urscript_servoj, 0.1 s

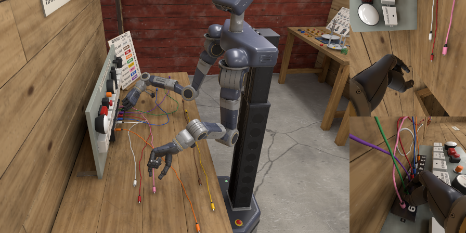R joints -4 29 33 68 42 -76 -141, 620 -211 872, 76 2 -65, -2 100 0, 0, tips 17 36 123, 17 58 125, 6 44 65, -10 40 58, -22 41 53. L joints 63 5 -16 114 26 -65 -88, 419 488 971, 32 69 -64, -91 42 0, 13, tips 15 -27 124, 15 -67 125, 7 -44 74, -10 -40 66, -21 -39 60. Torso joints 634. Base. Camera 395 1304 1733, -5 -85 -52, -100 6 0
servoj([-0.0666, 0.5050, 0.5767, 1.1832, 0.7321, -1.3325, -2.4678]) # right
rq_move(255) # right
set_thumb([0.017, 0.036, 0.123]) # right
set_index([0.017, 0.058, 0.125]) # right
set_middle([0.006, 0.044, 0.065]) # right
set_ring([-0.010, 0.040, 0.058]) # right
set_little([-0.022, 0.041, 0.053]) # right
servoj([1.0961, 0.0867, -0.2778, 1.9919, 0.4529, -1.1292, -1.5369]) # left
rq_move(219) # left
set_thumb([0.015, -0.027, 0.124]) # left
set_index([0.015, -0.067, 0.125]) # left
set_middle([0.007, -0.044, 0.074]) # left
set_ring([-0.010, -0.040, 0.066]) # left
set_little([-0.021, -0.039, 0.060]) # left
set_torso([0.634])
set_base([0.000, 0.000, 0.0000])

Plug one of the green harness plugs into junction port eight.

servoj([-0.0498, 0.5395, 0.5732, 1.1397, 0.7245, -1.3128, -2.4836]) # right
set_thumb([0.019, 0.067, 0.108]) # right
set_index([0.022, 0.025, 0.107]) # right
set_middle([0.006, 0.044, 0.063]) # right
set_ring([-0.010, 0.041, 0.057]) # right
set_little([-0.021, 0.041, 0.052]) # right
servoj([1.0928, 0.0884, -0.2804, 1.9891, 0.4478, -1.1268, -1.5326]) # left
set_thumb([0.015, -0.026, 0.125]) # left
set_middle([0.006, -0.044, 0.073]) # left
set_ring([-0.010, -0.040, 0.065]) # left
set_little([-0.022, -0.039, 0.060]) # left
set_base([0.000, 0.000, 0.0002])
